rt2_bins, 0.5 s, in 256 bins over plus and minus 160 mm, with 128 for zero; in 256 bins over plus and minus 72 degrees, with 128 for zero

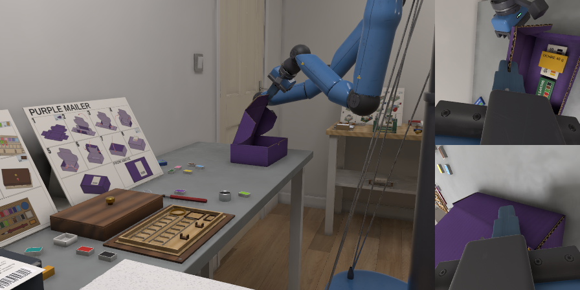R 604 -69 63, 4 70 -71, -4 -71 -71, 0. L 498 -37 255, 62 -34 -71, -74 4 -67, 2. Base. Camera 21 1516 361, 41 -89 -19, -91 -41 0

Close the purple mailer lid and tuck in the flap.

0 128 128 128 128 128 128 255 118 129 116 126 93 128 255 128 128 128
